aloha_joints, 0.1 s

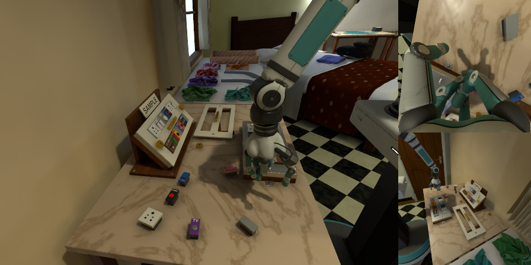R joints -13 23 125 4 35 33, 450 104 868, -8 2 -100, 92 -39 -8, 45, tips 0 -60 147, -20 7 90, 8 12 147, -10 14 147, 14 4 117. Torso joints 669. Base. Camera 541 583 1294, 17 -84 -51, -99 -17 -5
[-0.233, 0.409, 2.186, 0.072, 0.617, 0.573, 0.28, 0.000, -0.060, 0.147, -0.020, 0.007, 0.090, 0.008, 0.012, 0.147, -0.010, 0.014, 0.147, 0.014, 0.004, 0.117, 0.669, 0.000, 0.000, 0.000]

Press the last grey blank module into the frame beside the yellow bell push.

[-0.344, 0.509, 2.062, 0.057, 0.593, 0.861, 0.29, 0.000, -0.059, 0.147, -0.020, 0.007, 0.093, 0.008, 0.012, 0.147, -0.010, 0.014, 0.148, 0.017, 0.006, 0.113, 0.669, 0.000, 0.000, 0.000]
